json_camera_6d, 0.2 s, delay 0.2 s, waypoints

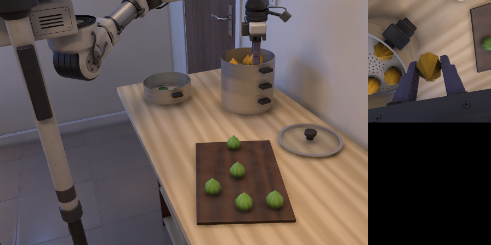R 225 -201 1193, 6 88 48, -8 48 -87, 32. Base. Camera 644, -6 -87 -48
{"arm": {"position": [0.225, -0.201, 1.193], "rotation": [0.995, -0.016, -0.103, -0.083, 0.483, -0.872], "gripper": 0.032}, "base": [0.000, 0.000, 0.000]}

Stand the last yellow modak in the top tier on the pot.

{"arm": {"position": [0.265, -0.257, 1.288], "rotation": [0.998, -0.054, -0.035, -0.005, 0.481, -0.877], "gripper": 0.030}, "base": [-0.001, 0.000, 0.000]}
